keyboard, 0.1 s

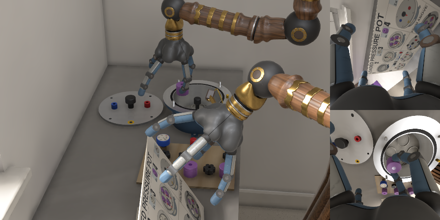R 15 934 1702, 0 100 0, 58 0 -81, 163, tips 0 -142 158, 41 0 179, 0 41 180, -141 0 160. L 28 787 1040, -64 76 -5, 36 37 86, 195, tips 0 110 179, 110 0 179, 0 -110 179, -110 0 179. Base. Camera 1078, -1 52 85, 100 2 0

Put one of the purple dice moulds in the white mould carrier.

R> f9 x15
